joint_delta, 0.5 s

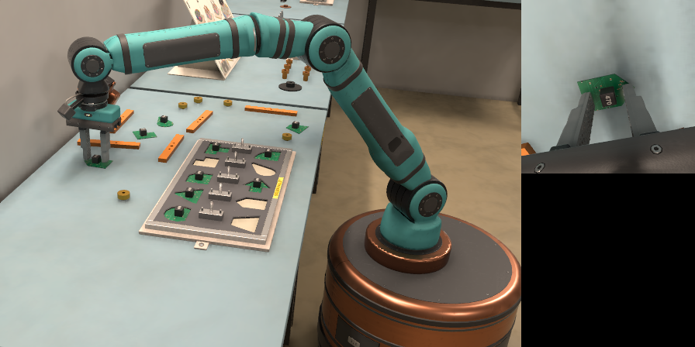R joints -25 33 62 0 84 124, 891 394 21, 0 0 -100, 99 -16 0, 34. Camera 462 1683 647, 4 -90 -44, -100 -7 6

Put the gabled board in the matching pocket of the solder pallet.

R500500498500503500466
